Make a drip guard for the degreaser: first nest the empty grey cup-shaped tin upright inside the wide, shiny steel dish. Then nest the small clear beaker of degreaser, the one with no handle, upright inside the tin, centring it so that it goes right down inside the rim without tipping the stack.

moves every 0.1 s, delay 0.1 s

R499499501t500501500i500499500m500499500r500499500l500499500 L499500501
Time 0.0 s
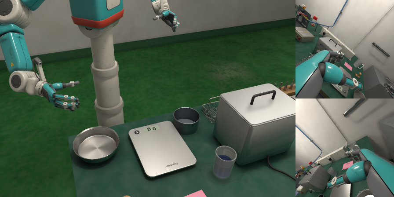C536 R451595386598502518518508402064t510492581i514569582m503570583r492570580l481569568e402556431 L514577469455504411411486544063t510508581i514431582m503430583r492430580l481431568e497559556

R505500503499499502500
R514500506496498504500t500502500i500499500
R525500509494497507500t500502501i500498501m500498500r500498500l500499501
R536501512492496510500t500502501m500499500r500499500l500498502
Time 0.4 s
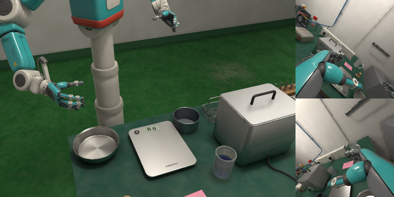C536 R456595387598507520520506402064t510494581i514568582m503569583r492569580l481568568e402556431 L514577469455504411411486544063t510508581i514431582m503430583r492430580l481431568e497559556

R543502515490495512500t500508501i500495501m500499500r500496500
R547502517490495513500t501527500i500486502m500494501r500495500l500496502
R545501516490495513500t500503500i500497500m500495500
R541500514490494513500i500502499m500499500r500496500l500497501
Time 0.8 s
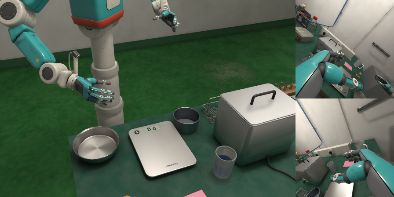C536 R475597393593527524526497404044t510509583i514559584m503565583r492564580l481564570e404559431 L514577469455504411411486544063t510508581i514431582m503430583r492430580l481431568e497559556

R539501513490494513500t500491499i500502499m500496500r500497500l500498501
R539501514490495513500t500495499i500501499m500499500r500499500l500501500 L499499501
R540502514490495513500t500502500i500497500m500496500r500497500l500497501
R540503514489494514500t500499500i500501500m500500499r500496500
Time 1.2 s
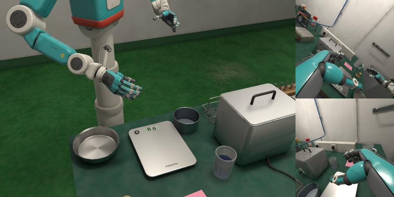C536 R492598399584548526535489407051t510501582i514561583m503562583r492561580l481563571e411564428 L514577469455504411411486544063t510508581i514431582m503430583r492430580l481431568e497559556

R540504514489494514500t500516499i500493500m500496499r500496500l500496501
R539505514490495513500t500503500i500497500m500495500r500496500l500497501
R541507514490495513500t500502499m500495500r500496500l500496500
R544509515490494513500t500501500i500500499r500496500l500496500
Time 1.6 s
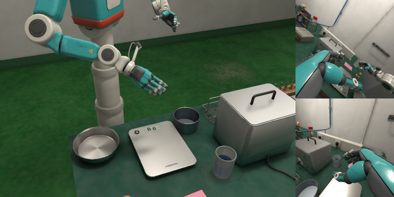C536 R510601404570568524546483413038t510509582i514557583m503558582r492556580l481558572e424568424 L514577469455504411411486544063t510508581i514431582m503430583r492430580l481431568e497559557

R544511515490495513500t501518497i500492500m500497500r500497500l500497500
R541511514491495512500t500503500i500496500m500495500r500497500l500497500e548503502
R533509512492496510500t500505499i500496500m500497500e541499502
R523506509494497507500t499493501m500497500e531498504
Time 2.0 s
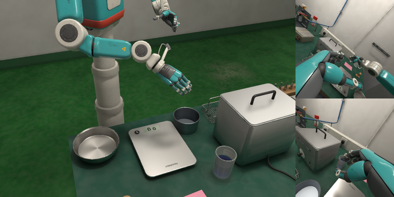C536 R528606410554582518556481419027t510516582i514552583m503553583r492552580l482553572e444571423 L514577470455504411411486544063t510508581i514431582m503430583r492430580l481431568e497559557

R513503506497498504500
hold
Rt500498500
hold
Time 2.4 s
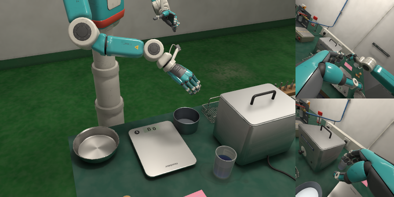C536 R533608412549586516559481421031t510511582i514551583m503551582r492552580l482552572e452571424 L514577470455504411411486544063t510508581i514431582m503430583r492430580l481431568e497559557

R499499500
hold
hold
R498499500
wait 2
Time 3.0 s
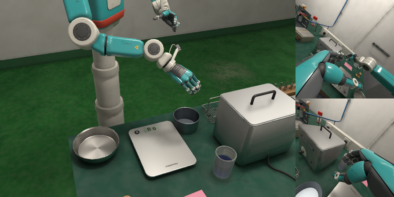C536 R533607412549586516559481421031t510510582i514551583m503551582r492552580l482552572e452571424 L514577470455504411411486544063t510508581i514431582m503430583r492430580l481431568e497559557

hold
R499501501 L499502500
R499507501e501512507 L499507500e503507499
R498514500e501523511 L498514501e503514500
R498521500e502527511 L498521501e503519500
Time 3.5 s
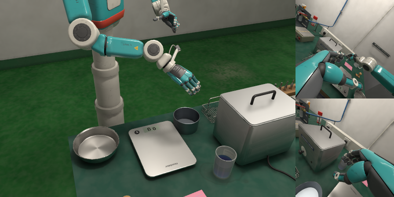C536 R533609412549586516559481421031t510510582i514551583m503551582r492552580l482552572e452572425 L514579469455504411411486544063t510508581i514431582m503430583r492430580l481431568e497560556

R499526501e504526512 L499526500e503521498
R499524500e504525509 L499524500e503521498
R499521500e503524507 L499521500e503520499
R499520500e502523505 L498520500e503520500
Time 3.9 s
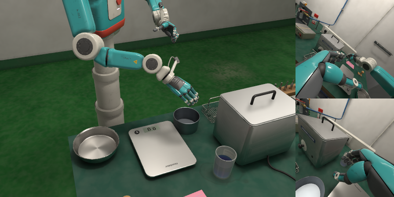C536 R533619412549586516559481421031t510510582i514551583m503551582r492552580l482552572e453584430 L514589470455504411411486544063t510508581i514431582m503430583r492430580l481431568e498569556

R499521500e502523505 L498521500e502520499
R499519500e502523505 L499520500e502520500
R499519500e502523505 L499519500e502520500
R499520501e502523505 L499520500e503520500
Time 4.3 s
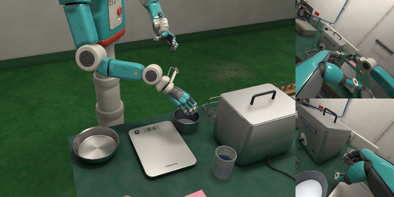C536 R533628412549586516559481421031t510510582i514551583m503551582r492552580l482552572e453594433 L514598470455504411411486544063t510508581i514431582m503430583r492430580l481431568e499578556

R498520500e502523506 L499520500e503520500
R498516500e502523506 L498516500e502519501
R499509500e502518506 L498509500e502514502
R499502500e503509504
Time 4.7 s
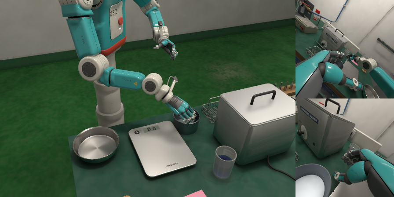C536 R533637412549586516559481421031t510510582i514551583m503551582r492552580l482552572e453604435 L514606470455504411411486544063t510508581i514431582m503430583r492430580l481431568e499586556

hold
hold
hold
hold
